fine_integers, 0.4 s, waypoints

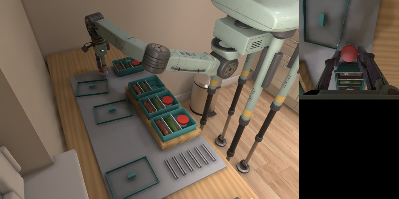R 711 -336 68, 0 0 -100, 1 -100 0, 46. Base. Camera 897 640 715, -31 -67 -67, -90 43 0
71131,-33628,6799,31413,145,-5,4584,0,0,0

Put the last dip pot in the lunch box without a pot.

66922,-28103,12211,31406,141,64,3785,12,-10,-4
